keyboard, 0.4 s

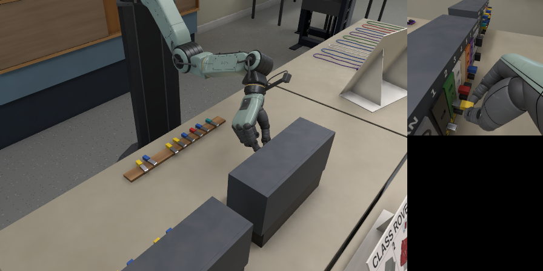R 174 635 772, 37 86 -35, -73 3 -69, 1, tips 20 40 148, 22 67 150, 8 54 76, -14 52 67. Base. Camera 754, 0 60 80, 100 0 0

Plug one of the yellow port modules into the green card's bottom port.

> d12 s11 x1
